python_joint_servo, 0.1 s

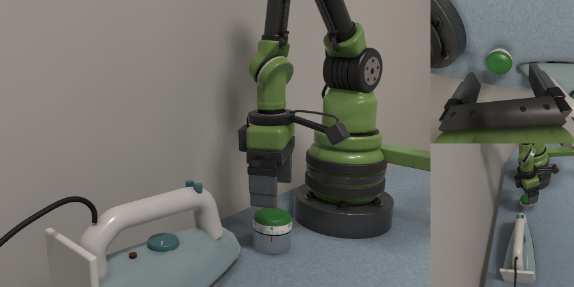R joints 6 31 142 -1 12 56, 193 -20 988, -5 1 -100, 91 40 -4, 94. Camera 722 374 1221, -69 -68 -25, -70 72 0
arm.servo_j([0.106, 0.548, 2.472, -0.023, 0.201, 0.971])
arm.gripper.move(0.094)

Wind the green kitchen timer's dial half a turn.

arm.servo_j([0.124, 0.567, 2.463, -0.062, 0.241, 0.937])
